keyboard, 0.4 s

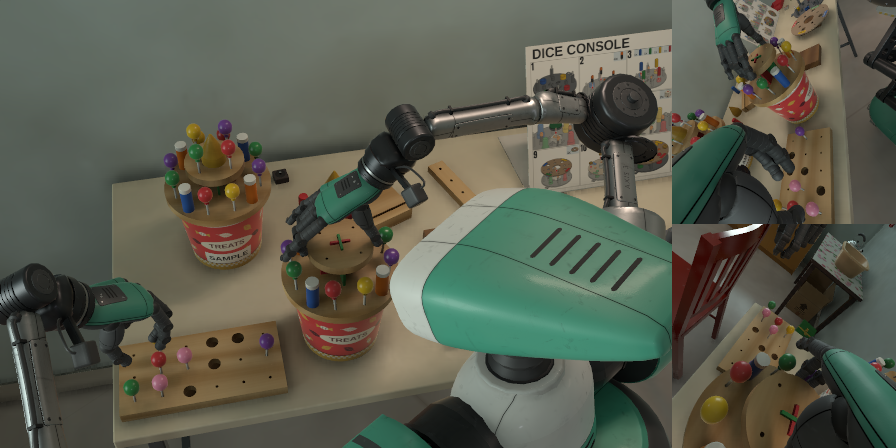R 7 894 779, 4 100 -5, -98 3 -19, 96, tips 8 -9 123, 26 136 105, 4 105 123, -14 103 120, -35 119 90. L -267 880 590, 0 100 0, -75 0 -66, 32, tips 15 -23 124, 24 -71 125, 6 -71 125, -10 -40 66, -22 -39 59. Base. Camera 1126, 0 73 68, 100 0 0

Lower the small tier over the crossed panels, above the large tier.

R> f9 L> x1
